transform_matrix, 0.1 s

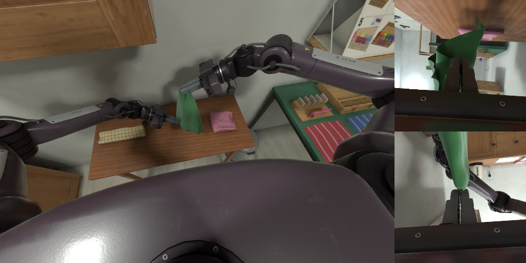R 454 -37 1117, 7 90 -42, -100 8 0, 2. L 482 18 879, -18 -87 -45, 98 -21 0, 2. Base. Head -12 63. Camera 118 -13 1458, 44 -9 -89, -20 -98 0
right matrix: -0.037 -0.997 0.073 0.454 -0.420 0.081 0.904 -0.037 -0.907 0.003 -0.421 1.117; gripper: 0.002
left matrix: 0.091 0.979 -0.184 0.482 0.443 -0.206 -0.873 0.018 -0.892 -0.002 -0.453 0.879; gripper: 0.002
base: 0.000 0.000 0.000
head: -0.201 1.100

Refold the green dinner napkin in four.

right matrix: -0.037 -0.996 0.082 0.455 -0.420 0.090 0.903 -0.037 -0.907 -0.001 -0.422 1.117; gripper: 0.004
left matrix: 0.098 0.979 -0.176 0.483 0.450 -0.201 -0.870 0.019 -0.888 0.006 -0.460 0.880; gripper: 0.003
